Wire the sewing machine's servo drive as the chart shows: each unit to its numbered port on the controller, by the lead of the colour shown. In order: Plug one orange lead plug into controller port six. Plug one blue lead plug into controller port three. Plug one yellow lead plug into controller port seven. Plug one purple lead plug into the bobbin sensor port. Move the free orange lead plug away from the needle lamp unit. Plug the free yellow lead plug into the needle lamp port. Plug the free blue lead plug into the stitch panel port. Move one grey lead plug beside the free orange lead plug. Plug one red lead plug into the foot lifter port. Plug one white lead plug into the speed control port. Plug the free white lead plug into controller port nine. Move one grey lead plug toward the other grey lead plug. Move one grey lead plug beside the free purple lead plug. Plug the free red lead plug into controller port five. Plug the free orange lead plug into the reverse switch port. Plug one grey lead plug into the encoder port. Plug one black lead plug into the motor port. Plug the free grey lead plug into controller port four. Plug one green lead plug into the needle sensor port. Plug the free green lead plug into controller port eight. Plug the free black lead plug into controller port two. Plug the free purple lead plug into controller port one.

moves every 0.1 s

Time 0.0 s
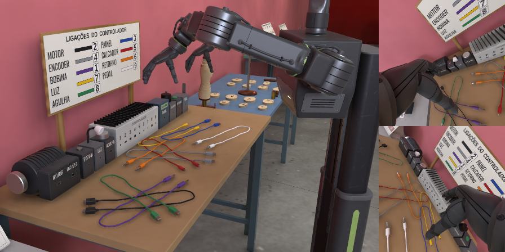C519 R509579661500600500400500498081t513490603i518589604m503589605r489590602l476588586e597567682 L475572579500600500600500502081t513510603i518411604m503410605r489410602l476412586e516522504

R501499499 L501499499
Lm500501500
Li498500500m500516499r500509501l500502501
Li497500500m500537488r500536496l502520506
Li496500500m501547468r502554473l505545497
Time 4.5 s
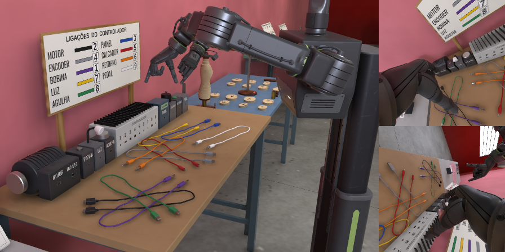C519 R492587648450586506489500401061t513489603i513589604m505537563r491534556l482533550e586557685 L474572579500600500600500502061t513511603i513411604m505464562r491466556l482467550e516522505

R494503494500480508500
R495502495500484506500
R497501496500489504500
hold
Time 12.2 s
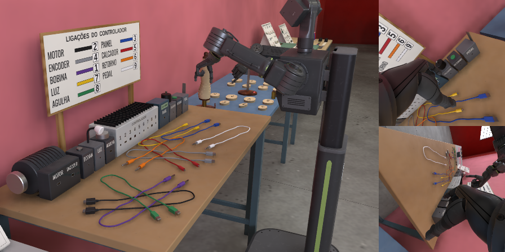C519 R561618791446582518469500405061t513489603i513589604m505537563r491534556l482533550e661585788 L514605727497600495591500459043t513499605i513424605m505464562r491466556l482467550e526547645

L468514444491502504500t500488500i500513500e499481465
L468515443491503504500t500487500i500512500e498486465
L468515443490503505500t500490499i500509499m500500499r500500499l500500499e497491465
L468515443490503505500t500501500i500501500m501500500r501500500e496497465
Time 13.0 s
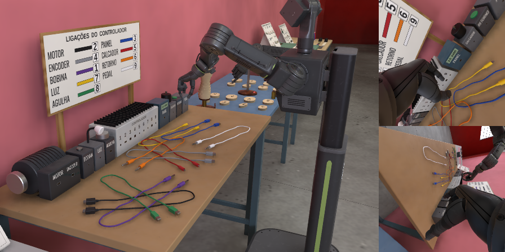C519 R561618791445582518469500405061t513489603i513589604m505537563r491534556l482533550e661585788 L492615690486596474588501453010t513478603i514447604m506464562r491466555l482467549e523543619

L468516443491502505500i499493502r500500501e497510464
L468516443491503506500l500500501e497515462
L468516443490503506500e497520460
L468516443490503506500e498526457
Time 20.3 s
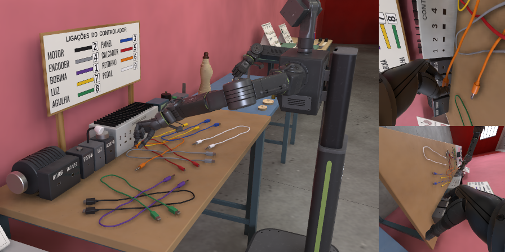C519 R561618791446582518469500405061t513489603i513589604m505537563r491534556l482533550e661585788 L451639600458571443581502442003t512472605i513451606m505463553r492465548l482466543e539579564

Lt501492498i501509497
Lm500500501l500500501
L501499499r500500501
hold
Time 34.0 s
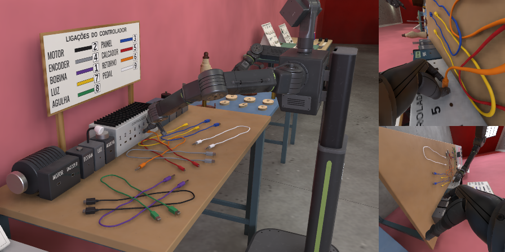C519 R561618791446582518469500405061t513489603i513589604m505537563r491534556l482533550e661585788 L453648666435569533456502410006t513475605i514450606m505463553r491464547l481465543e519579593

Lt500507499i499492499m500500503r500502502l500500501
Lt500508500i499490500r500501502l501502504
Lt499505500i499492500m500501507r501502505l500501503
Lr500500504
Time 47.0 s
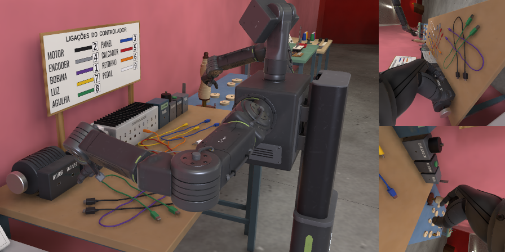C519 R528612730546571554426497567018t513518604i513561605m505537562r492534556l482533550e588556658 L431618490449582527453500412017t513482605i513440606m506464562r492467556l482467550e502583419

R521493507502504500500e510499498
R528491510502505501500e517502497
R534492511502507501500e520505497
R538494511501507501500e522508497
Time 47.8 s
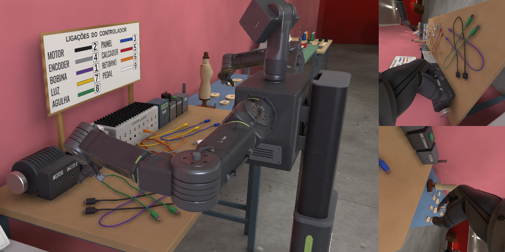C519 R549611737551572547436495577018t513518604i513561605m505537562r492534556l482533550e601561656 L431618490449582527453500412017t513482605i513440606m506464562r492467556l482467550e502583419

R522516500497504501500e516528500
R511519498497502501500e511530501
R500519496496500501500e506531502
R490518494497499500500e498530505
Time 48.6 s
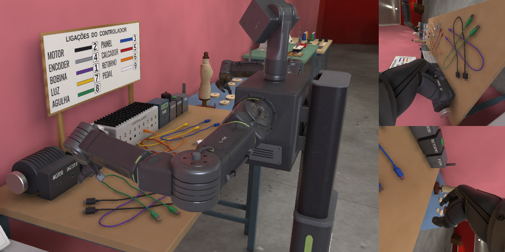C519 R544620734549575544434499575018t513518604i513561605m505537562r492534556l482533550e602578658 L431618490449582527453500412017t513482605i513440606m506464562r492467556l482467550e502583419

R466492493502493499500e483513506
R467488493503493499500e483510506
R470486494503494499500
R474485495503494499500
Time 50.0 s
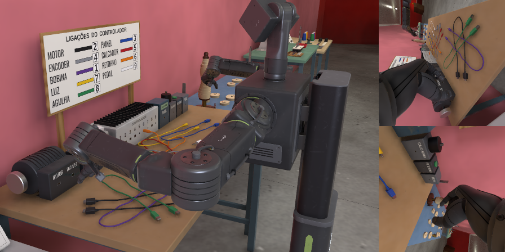C519 R527613731546571554425497566018t513518604i513561605m505537562r492534556l482533550e593583660 L431618490449582527453500412017t513482605i513440606m506464562r492467556l482467550e502583419

R492541500
R489555500
R487564499
R486566499500500500500
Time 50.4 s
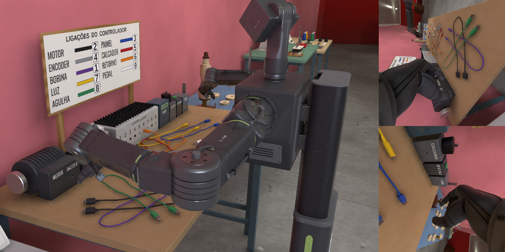C519 R524626731546571554425497567018t513518604i513561605m505537562r492534556l482533550e589588660 L431618490449582527453500412017t513482605i513440606m506464562r492467556l482467550e502583419

R489555499
R492541499
R496525498
R498513499
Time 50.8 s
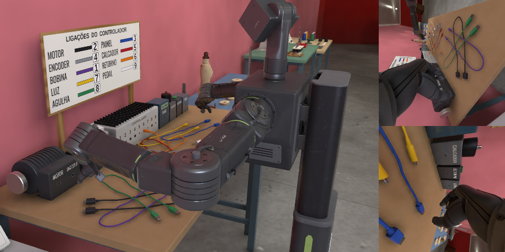C519 R520645731546571554426498567018t513518604i513561605m505537562r492534556l482533550e583595660 L431618490449582527453500412017t513482605i513440606m506464562r492467556l482467550e502583419

hold
R500502500
hold
R500500499
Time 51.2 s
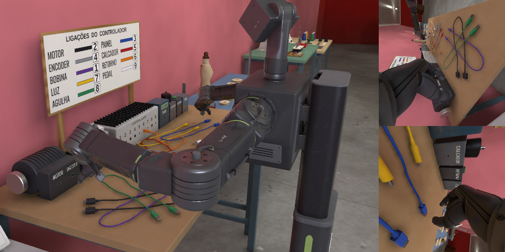C519 R520646731546571554425498567018t513518604i513561605m505537562r492534556l482533550e583595660 L431618490449582527453500412017t513482605i513440606m506464562r492467556l482467550e502583419

hold
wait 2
R502506501
R503513502
R505520503
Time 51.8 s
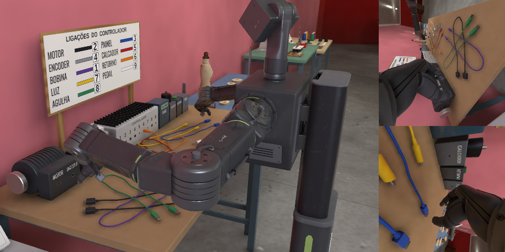C519 R520648732546571554425498567018t513518604i513561605m505537562r492534556l482533550e582596660 L431618490449582527453500412017t513482605i513440606m506464562r492467556l482467550e502583419

R505523503
R505523503
R505520503
R503514502
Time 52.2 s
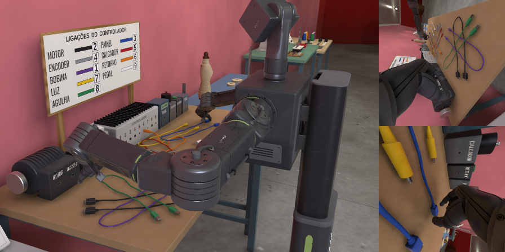C519 R521655733546571554425498567018t513518604i513561605m505537562r492534556l482533550e581599659 L431618490449582527453500412017t513482605i513440606m506464562r492467556l482467550e502583419

hold
hold
hold
Rt500503500i500498500
Rt500505500i500496500
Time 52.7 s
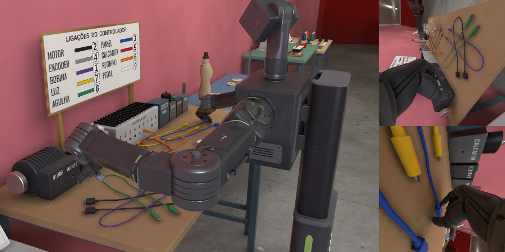C519 R522658733546571554425498567018t512518604i513560605m505537562r492534556l482533550e580600659 L431618490449582527453500412017t513482605i513440606m506464562r492467556l482467550e502583419

Ri500496500
Rt501505500i500496500
Rt501504500i500496500
Rt501504500i500496500
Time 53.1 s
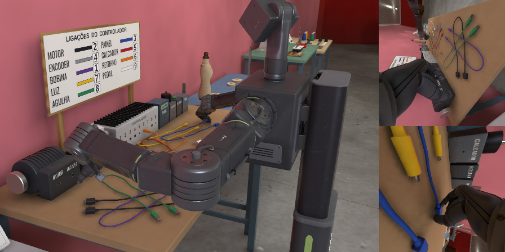C519 R522658733546571554425498567010t512523604i513556605m505537562r492534556l482533550e580600659 L431618490449582527453500412017t513482605i513440606m506464562r492467556l482467550e502583419

Rt500504500i500495500
Rt500504500i500495500
Rt500504500i500495500
Rt501501500i500499500
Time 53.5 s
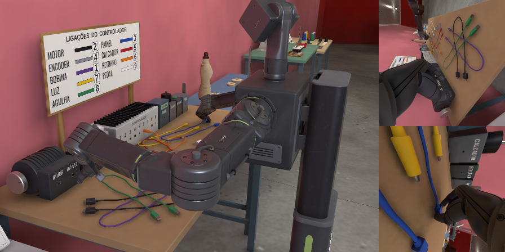C519 R522658733546571554425498567005t512527605i513552606m505537562r492534556l482533550e580600659 L431618490449582527453500412017t513482605i513440606m506464562r492467556l482467550e502583419

Rt501506498i501494498m500500499r500500499l500500499
Rt502512496i502488496m500500497r500500497l500500498
Rt502515494i503485494l501500498
Rm500500497l501500498
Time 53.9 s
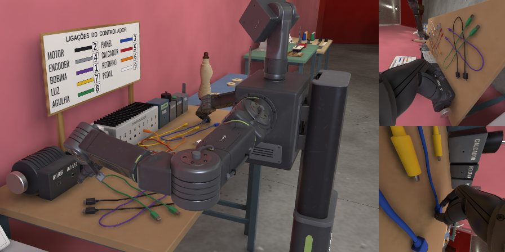C519 R522658733546571554425498567003t512528604i514550605m505537560r492534553l482533548e580600659 L431618490449582527453500412017t513482605i513440606m506464562r492467556l482467550e502583419

Rt501515495m500500497r500500498l501500498
Rr500500498
Rt502515496m500500497r500500498l500500498
hold
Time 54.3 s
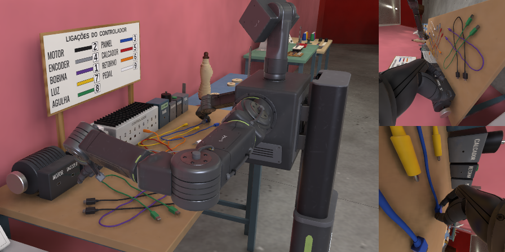C519 R522657733546571554425497567003t512528604i514550605m505537556r492534551l482533546e580600659 L431618490449582527453500412017t513482605i513440606m506464562r492467556l482467550e502583419

Rm500500498r500500498l500500498
Rt503515495m500500498r500500498
hold
R501498499t504522491i503479491m500501498r500501498l500501499
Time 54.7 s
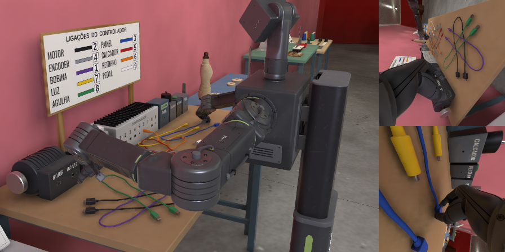C519 R522657733546571554425497567003t512528604i514550605m505537554r492533549l482533545e580600659 L431618490449582527453500412017t513482605i513440606m506464562r492467556l482467550e502583419

R501495499t504526488i504474488
R501485500t505527487i505474487l500501499
R501471500r500501499l500501499
R499459497500499500500t504519492i504480491m500500499
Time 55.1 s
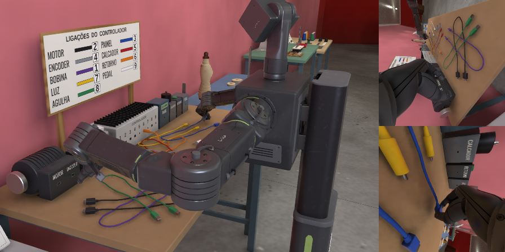C519 R522652733546571554425498567003t513529604i513550605m505538553r492535548l482535543e582598659 L431618490449582527453500412017t513482605i513440606m506464562r492467556l482467550e502583419

R497452491500496500500t502512496i502487495l500501499
R492457481500492500500t502513496i503486495r499501499
R486471467500486500500t502517494i503483493
R480485456500481500500t502520492i503481492
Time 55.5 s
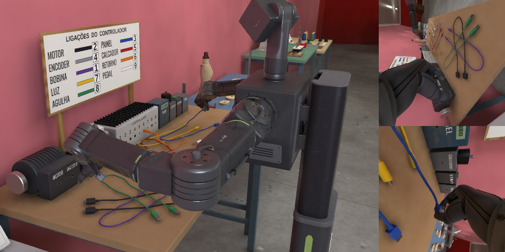C519 R518640726540571559419497558003t513528604i513550605m505538552r491536547l482535543e587592660 L431618490449582527453500412017t513482605i513440606m506464562r492467556l482467550e502583419

R476494450500477500500t503523491i504478490
R474498447500476500500t503525489i505476488
R474499446500475500500t503527487i505473486
R474500445499475500500
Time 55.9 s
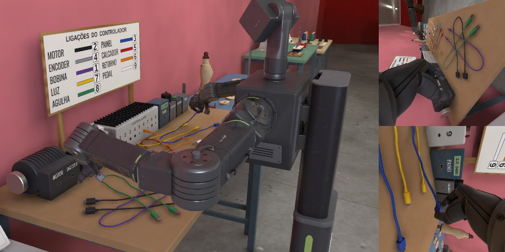C519 R509639710523570568406497534003t513529604i514550605m505538552r491536547l482535543e592588660 L431618490449582527453500412017t513482605i513440606m506464562r492467556l482467550e502583419

R474500445499475500500
R474500445499475500500t504526488
R474500445499475500500
R474500446499475500500
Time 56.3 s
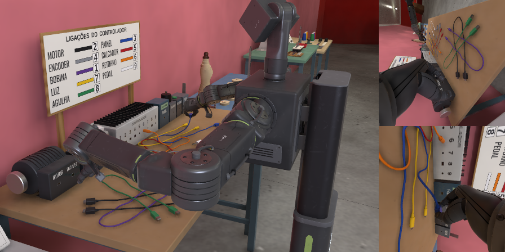C519 R500638692504570571400498507002t512529604i514550605m505538552r491536547l482535543e594587659 L431618490449582527453500412017t513482605i513440606m506464562r492467556l482467550e502583419

R474499446499475500500
R474499446499475501500e494503501
R474499446499475501500e492504501
R474500447500475501500e489504502
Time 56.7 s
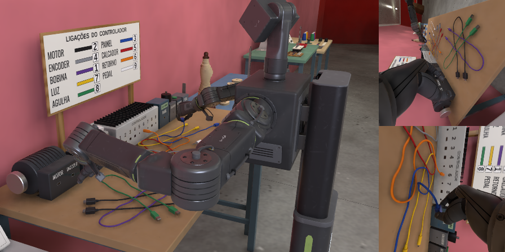C519 R491638675484570569402498480002t512529604i514550605m505538552r491536547l482535543e593588660 L431618490449582527453500412017t513482605i513440606m506464562r492467556l482467550e502583419

R474500447500475500500e488507502
R474500447500475500500
R474499447499475500500
R474499447499475500500
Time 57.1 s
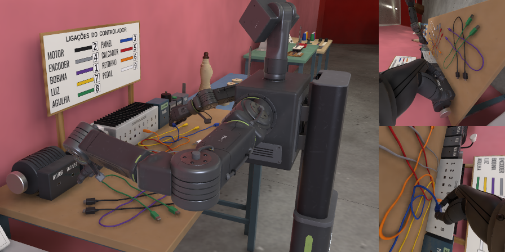C519 R481638657466571562412498453002t512529604i514550605m505538552r491536547l482535543e588591660 L431618490449582527453500412017t513482605i513440606m506464562r492467556l482467550e502583419

R474498448499475500500
R474499448500475500500
R474498449500475501500
R474499449500475501500t506526487
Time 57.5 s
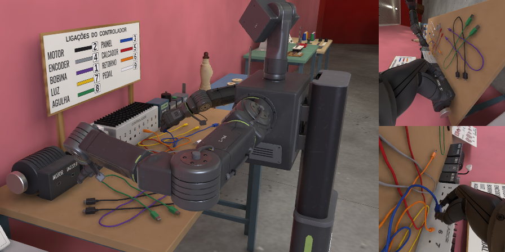C519 R472638639450571550428498430002t512529604i514550605m505538552r491536547l482535543e580595660 L431618490449582527453500412017t513482605i513440606m506464562r492467556l482467550e502583419

R474498449499475501500
R474499450499476500500
R474499451499476500500
R475502463500479500500
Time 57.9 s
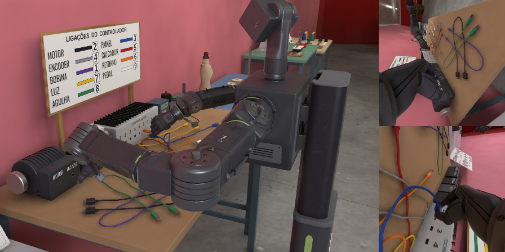C519 R463638622438571534450498413002t513529604i514550605m505538552r491536547l482535543e569598659 L431618490449582527453500412017t513482605i513440606m506464562r492467556l482467550e502583419

R476507482500483500500
R478513506500489501500
R479518528
R483518537
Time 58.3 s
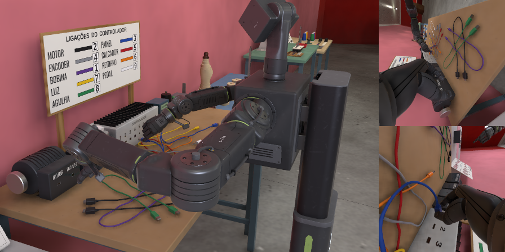C519 R455643624434571526461498408002t514529604i514550605m505538552r491536547l482535543e561598658 L431618490449582527453500412017t513482605i513440606m506464562r492467556l482467550e502583419

R487515534t504524490i504475488
R492510524t504526488i504473486
R496506514500500500500t503519493i503480491r500501500
R499502507t501512496i502487495
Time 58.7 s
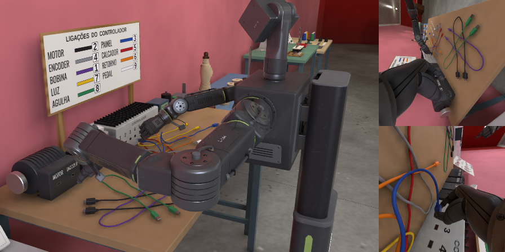C519 R452646632434571526461497408003t514528604i513550605m505538552r491536547l482535543e559599657 L431618490449582527453500412017t513482605i513440606m506464562r492467556l482467550e502583419

R500501503
hold
hold
hold
